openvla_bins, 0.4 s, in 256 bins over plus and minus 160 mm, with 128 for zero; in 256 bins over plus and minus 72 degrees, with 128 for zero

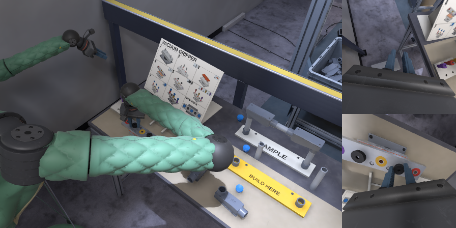R -172 51 1434, 0 68 73, -99 -9 9, 26. L -375 -328 1690, 66 29 69, 37 67 -65, 19. Camera 1153, 0 -69 -72

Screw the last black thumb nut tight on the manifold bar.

128 128 128 128 187 189 0 128 128 128 128 128 128 45
